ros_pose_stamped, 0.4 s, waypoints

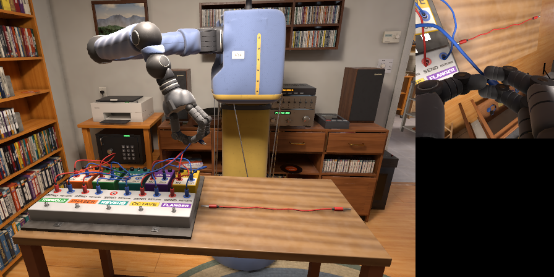R 795 -173 266, 12 46 -88, 22 85 48, 0, tips 0 -9 158, 15 8 160, -15 1 157. Base. Camera 1542 -36 537, -94 -13 -33, -13 99 -1
pose: {position: {x: 0.7947, y: -0.1731, z: 0.2659}, orientation: {x: 0.121, y: 0.962, z: 0.243, w: 0.031}}
gripper: {position: 0.0000}
thumb: {thumb_x: 0.0000, thumb_y: -0.0087, thumb_z: 0.1578}
index: {index_x: 0.0152, index_y: 0.0079, index_z: 0.1601}
middle: {middle_x: -0.0152, middle_y: 0.0009, middle_z: 0.1568}
base: {forward: 0.0000, left: 0.0000, turn_left: 0.000}

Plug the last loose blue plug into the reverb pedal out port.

pose: {position: {x: 0.7566, y: -0.2591, z: 0.2721}, orientation: {x: 0.366, y: 0.879, z: 0.304, w: -0.045}}
thumb: {thumb_x: 0.0000, thumb_y: 0.0039, thumb_z: 0.1493}
index: {index_x: 0.0152, index_y: -0.0057, index_z: 0.1528}
middle: {middle_x: -0.0152, middle_y: -0.0056, middle_z: 0.1531}
base: {forward: 0.0000, left: 0.0001, turn_left: 0.001}
